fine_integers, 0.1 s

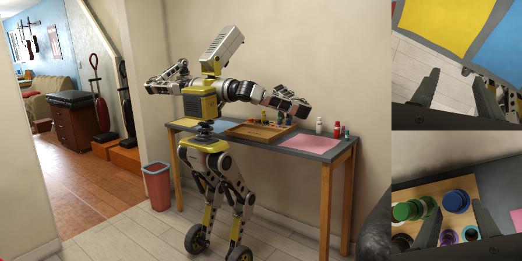R 496 -202 83, 42 0 -91, -1 -100 0, 45. L 259 466 252, 0 0 -100, 25 -97 0, 50. Base. Camera -1152 -1114 598, 65 70 -29, 71 -70 -9
49560,-20206,8343,30664,-130,6810,4515,25907,46601,25202,-31125,-3975,-25,4993,0,0,0

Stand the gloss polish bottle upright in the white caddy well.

47416,-20168,10644,30669,-133,6784,4515,25894,46605,25204,-31126,-3975,-27,4993,-18,-1,1
